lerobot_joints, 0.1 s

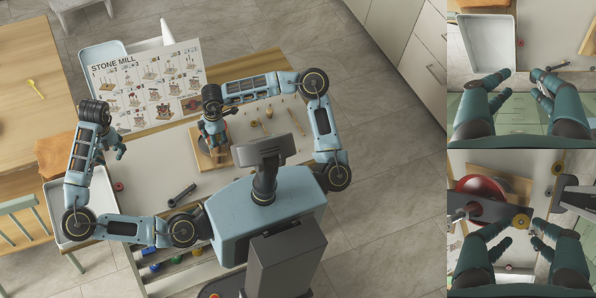R joints 124 13 -110 97 -58 77 69, 409 13 193, 0 0 -100, -99 -10 0, 32, tips 18 -24 131, 19 24 131, -19 24 131, -19 -24 131. L joints 122 73 -91 103 -72 116 -55, 403 360 300, 0 -1 -100, 0 -100 1, 31, tips 19 23 131, 19 -24 131, -19 -24 131, -19 24 131. Torso joints 714. Base. Camera -532 362 1649, 51 -21 -83, -37 -93 1
{"right_j1.pos": 124.3, "right_j2.pos": 12.8, "right_j3.pos": -109.7, "right_j4.pos": 96.8, "right_j5.pos": -57.5, "right_j6.pos": 76.9, "right_j7.pos": 68.6, "right_grip.pos": 29, "right_thumb_x.pos": 18.4, "right_thumb_y.pos": -24.3, "right_thumb_z.pos": 130.9, "right_index_x.pos": 18.6, "right_index_y.pos": 24.2, "right_index_z.pos": 130.8, "right_middle_x.pos": -18.6, "right_middle_y.pos": 23.5, "right_middle_z.pos": 130.5, "right_ring_x.pos": -18.6, "right_ring_y.pos": -23.9, "right_ring_z.pos": 130.8, "left_j1.pos": 122.3, "left_j2.pos": 72.7, "left_j3.pos": -91.2, "left_j4.pos": 103.1, "left_j5.pos": -72.5, "left_j6.pos": 115.9, "left_j7.pos": -55.4, "left_grip.pos": 28, "left_thumb_x.pos": 18.9, "left_thumb_y.pos": 23.3, "left_thumb_z.pos": 131.3, "left_index_x.pos": 18.6, "left_index_y.pos": -23.9, "left_index_z.pos": 131.2, "left_middle_x.pos": -18.6, "left_middle_y.pos": -23.6, "left_middle_z.pos": 130.7, "left_ring_x.pos": -18.6, "left_ring_y.pos": 23.7, "left_ring_z.pos": 130.7, "t1.pos": 713.9, "forward.pos": 0.0, "left.pos": 0.0, "turn_left.pos": 0.0}

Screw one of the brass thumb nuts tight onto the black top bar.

{"right_j1.pos": 120.5, "right_j2.pos": 15.6, "right_j3.pos": -105.1, "right_j4.pos": 100.0, "right_j5.pos": -62.0, "right_j6.pos": 79.8, "right_j7.pos": 36.8, "right_grip.pos": 29, "right_thumb_x.pos": 18.4, "right_thumb_y.pos": -24.2, "right_thumb_z.pos": 130.9, "right_index_x.pos": 18.6, "right_index_y.pos": 23.9, "right_index_z.pos": 130.7, "right_middle_x.pos": -18.6, "right_middle_y.pos": 23.2, "right_middle_z.pos": 130.2, "right_ring_x.pos": -18.6, "right_ring_y.pos": -24.4, "right_ring_z.pos": 130.9, "left_j1.pos": 122.2, "left_j2.pos": 72.8, "left_j3.pos": -91.2, "left_j4.pos": 103.3, "left_j5.pos": -72.5, "left_j6.pos": 115.8, "left_j7.pos": -55.4, "left_grip.pos": 28, "left_thumb_x.pos": 18.9, "left_thumb_y.pos": 23.5, "left_thumb_z.pos": 131.3, "left_index_x.pos": 18.6, "left_index_y.pos": -24.3, "left_index_z.pos": 131.3, "left_middle_x.pos": -18.6, "left_middle_y.pos": -23.9, "left_middle_z.pos": 130.8, "left_ring_x.pos": -18.6, "left_ring_y.pos": 24.1, "left_ring_z.pos": 130.8, "t1.pos": 715.0, "forward.pos": 0.0, "left.pos": 0.0, "turn_left.pos": 0.0}
